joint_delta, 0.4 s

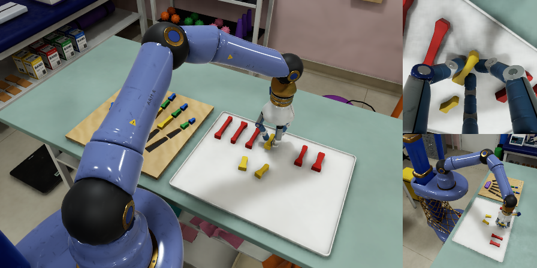R joints -17 65 -57 80 57 65 41, 593 -145 33, 0 0 -100, 0 -100 0, 15, tips 0 -17 147, 13 9 146, -12 8 145. Torso joints 500. Base. Camera -113 -287 741, 62 34 -71, 48 -88 -1

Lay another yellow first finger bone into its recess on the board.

R427464472547492510521485t500504498i499498499m501498500 B500500500
